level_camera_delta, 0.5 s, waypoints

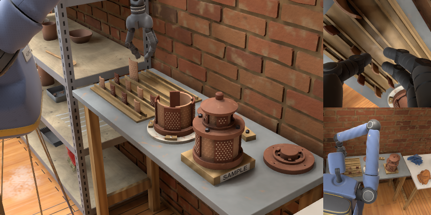R -98 650 1797, 6 100 -2, 98 -6 -20, 20, tips 0 -22 177, 15 21 178, -15 20 178. Base. Camera 826, -1 45 89, 100 3 0

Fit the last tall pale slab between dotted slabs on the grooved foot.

R449521590501422501500i500500500m500501500 B500500500
